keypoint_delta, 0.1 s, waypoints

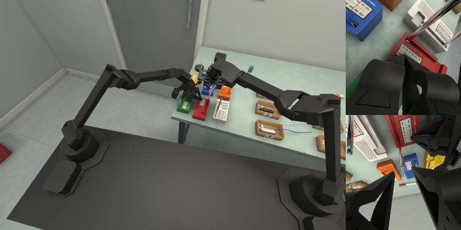R 202 551 581, 14 90 41, -94 0 33, 32. L 157 656 588, 62 77 -17, 1 -23 -97, 0. Camera 1497, 0 81 59, 100 0 0

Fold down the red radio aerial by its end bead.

R500500500496500501505501498 L500500500500500500500500500
